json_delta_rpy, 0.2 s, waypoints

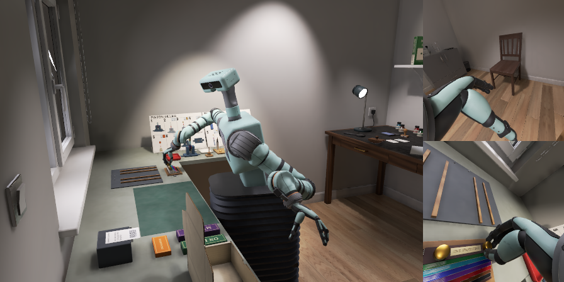R 424 -445 42, 0 0 -100, 83 -55 0, 9, tips 11 27 104, 20 50 105, 5 48 104. L -48 628 116, 23 52 -82, 91 -42 -2, 81, tips 13 10 103, 18 -89 104, 3 -90 105. Base. Camera 316 1463 649, -8 -97 -24, -100 9 -2

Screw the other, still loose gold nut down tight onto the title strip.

{"right": {"position": {"x": 0.5, "y": 1.2, "z": 0.1}, "rotation": {"roll": -0.5, "pitch": 0.0, "yaw": -12.2}, "grip": 0.00, "thumb": {"thumb_x": 2.5, "thumb_y": 5.0, "thumb_z": -1.4}, "index": {"index_x": -1.3, "index_y": -5.6, "index_z": -1.8}, "middle": {"middle_x": 0.3, "middle_y": -3.3, "middle_z": -1.2}}, "left": {"position": {"x": 0.1, "y": -0.4, "z": 0.4}, "thumb": {"thumb_x": -0.1, "thumb_y": -0.1, "thumb_z": 0.0}, "index": {"index_x": 0.0, "index_y": 0.1, "index_z": 0.0}, "middle": {"middle_x": 0.0, "middle_y": 0.1, "middle_z": 0.0}}, "base": {"forward": 0.0, "left": 0.1, "turn_left": 0.0}}
